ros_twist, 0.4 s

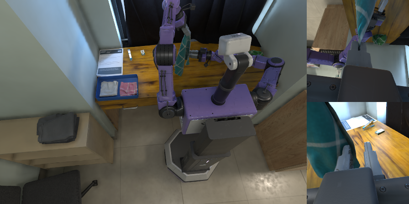R 551 25 200, 32 94 -10, 95 -32 0, 24. L 500 73 435, -13 -51 -85, 97 -24 0, 2. Base. Camera -342 318 1179, 47 0 -88, -8 -100 -4

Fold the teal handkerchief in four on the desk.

right_twist: {linear: {x: 0.018, y: 0.015, z: 0.000}, angular: {x: 0.00, y: 0.00, z: 0.18}}
right_gripper: {position: 0.024}
left_twist: {linear: {x: 0.000, y: 0.000, z: 0.000}, angular: {x: 0.00, y: 0.00, z: 0.00}}
left_gripper: {position: 0.000}
cmd_vel: {linear: {x: 0.000, y: 0.000}, angular: {z: 0.000}}
